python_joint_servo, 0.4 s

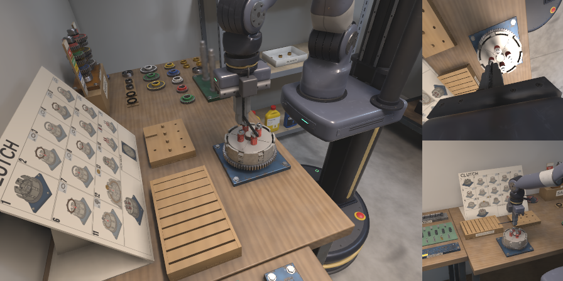R joints -26 26 91 0 63 118, 439 184 1017, 0 0 -100, -100 4 0, 4. Torso joints 525. Base. Camera 635 631 1344, -20 -75 -63, -95 31 -8
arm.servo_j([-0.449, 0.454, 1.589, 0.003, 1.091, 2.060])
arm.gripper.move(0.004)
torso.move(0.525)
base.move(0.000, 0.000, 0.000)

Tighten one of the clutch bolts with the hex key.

arm.servo_j([-0.450, 0.458, 1.591, 0.002, 1.088, 1.093])
arm.gripper.move(0.000)
